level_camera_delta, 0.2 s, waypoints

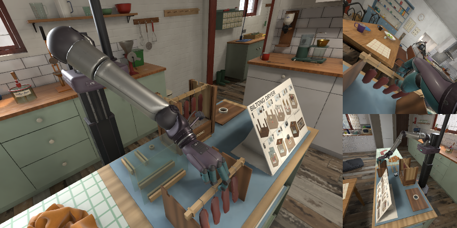R 100 413 300, 24 93 -28, 60 -37 -71, 6, tips 15 37 123, 23 58 125, 7 58 125, -10 41 58, -21 40 53. Base. Camera 597, -4 51 86, 100 8 0

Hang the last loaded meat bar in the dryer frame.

R500473500500500500494t502525489i498486495m498486493r500501499l500501498 B500500500
